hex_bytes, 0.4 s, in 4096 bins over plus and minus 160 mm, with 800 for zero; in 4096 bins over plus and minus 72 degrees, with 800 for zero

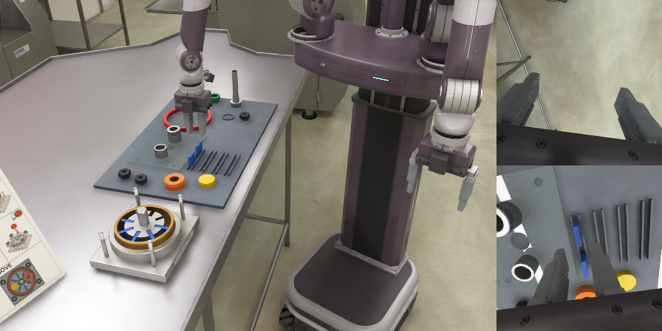R -176 719 1245, 0 100 -1, 95 0 -30, 30. L 367 634 805, 0 100 0, 80 0 -61, 94. Base. Camera 1630, -2 56 83, 100 3 0

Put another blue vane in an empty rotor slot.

7D27FE80B7FF805800AEC7D080F81780180580000072F7B2800
